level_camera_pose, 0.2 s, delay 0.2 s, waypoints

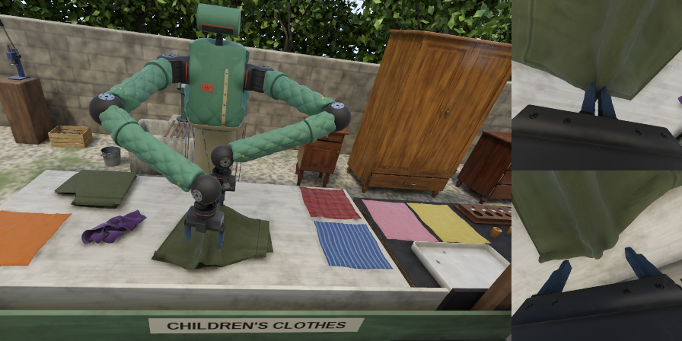R -93 648 646, 0 100 1, 99 0 -16, 99. L -67 642 856, 0 100 0, -100 0 -9, 7. Base. Camera 1565, 6 48 87, 99 -12 0
R477662411500600501599500484099 L483660464500600500400500491007 B500500500

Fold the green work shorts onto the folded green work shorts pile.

R485662413500600500600500508099
